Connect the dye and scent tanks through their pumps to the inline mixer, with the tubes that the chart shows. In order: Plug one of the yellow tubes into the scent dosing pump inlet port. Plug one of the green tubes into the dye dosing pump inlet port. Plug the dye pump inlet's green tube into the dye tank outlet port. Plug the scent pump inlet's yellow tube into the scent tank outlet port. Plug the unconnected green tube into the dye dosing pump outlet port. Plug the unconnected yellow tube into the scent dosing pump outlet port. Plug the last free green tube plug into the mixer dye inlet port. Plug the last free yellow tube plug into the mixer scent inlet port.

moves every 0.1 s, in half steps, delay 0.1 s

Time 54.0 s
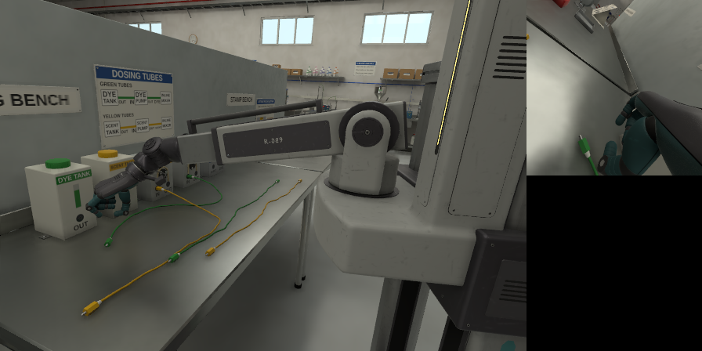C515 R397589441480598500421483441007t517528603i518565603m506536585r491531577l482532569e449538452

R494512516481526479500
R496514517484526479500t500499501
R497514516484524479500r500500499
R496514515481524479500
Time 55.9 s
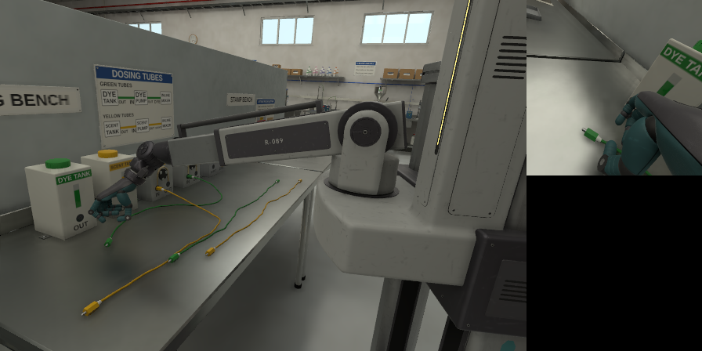C515 R396596447506597475403500476012t517526604i518570605m506536587r491531578l482532570e441542460

R498502499
R499510492
R501518483
R501524474500502500500
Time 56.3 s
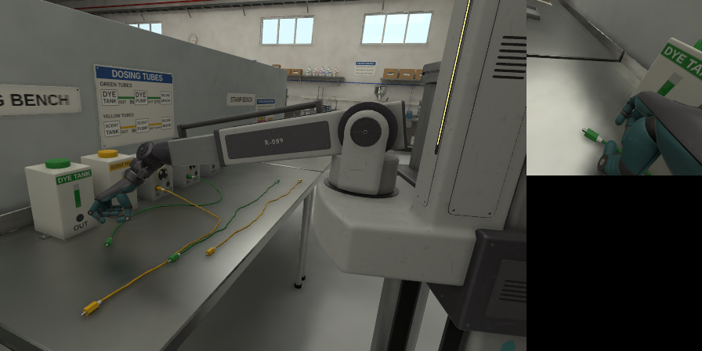C515 R396597446506597475403500477012t517526604i518570605m506536587r491531578l482532570e442544458

R501532472500504500500
R501540477500504500500
R500540484500504500500
R499532492
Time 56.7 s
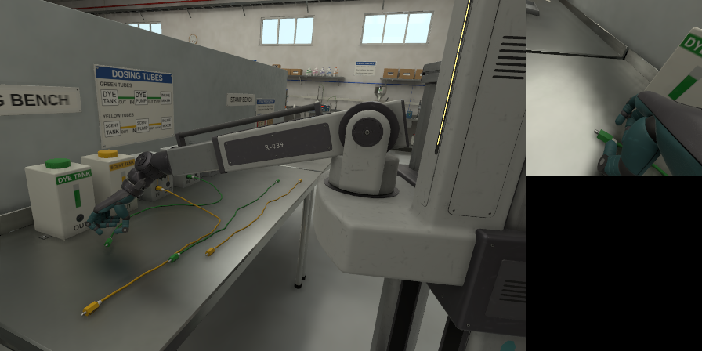C515 R396605441505597475402500479012t517526604i518570605m506536587r491531578l482532570e442551453

R498524499
R499516502
R500510500
hold
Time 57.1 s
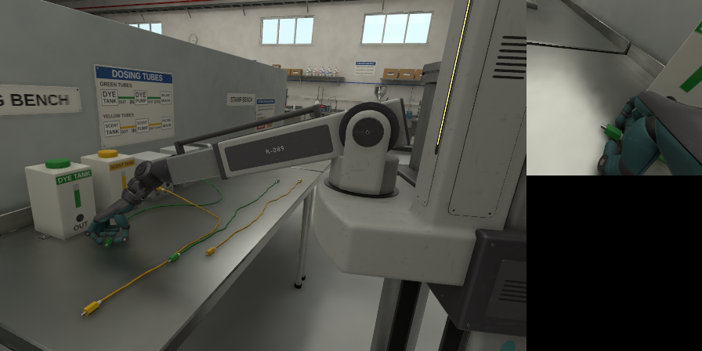C515 R396609440505597474402500480012t517526604i518570605m506536587r491531578l482532570e442554453

hold
Rt500504500i500497500
Rt500505500i500496500
Ri500496500
Ri500496500
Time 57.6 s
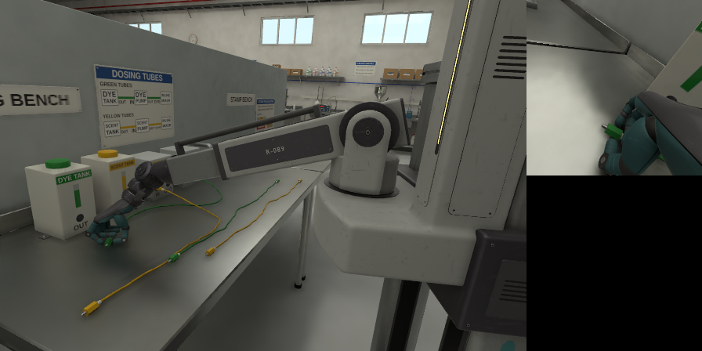C515 R396609440505597475402500480006t517530604i518566605m506536587r491531578l482532570e442554453

Ri500496500
Rt500501500i500496500
Rt500502500i501495499
Rt500503500i501495499
